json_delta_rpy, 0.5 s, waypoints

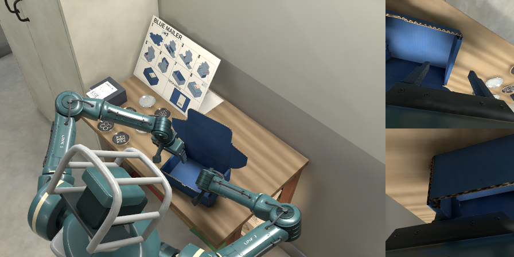R 495 -95 32, 50 -4 -86, 9 100 0, 9. L 498 114 98, 25 -2 -97, 7 100 0, 94. Base. Camera -268 -408 1340, 56 32 -76, 49 -87 0

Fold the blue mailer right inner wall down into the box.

{"right": {"position": {"x": -0.1, "y": -0.5, "z": -17.9}, "rotation": {"roll": 0.4, "pitch": 0.2, "yaw": 0.0}, "grip": 0.07}, "left": {"position": {"x": 0.5, "y": 41.5, "z": 17.0}, "rotation": {"roll": 1.0, "pitch": 13.9, "yaw": 2.9}}}
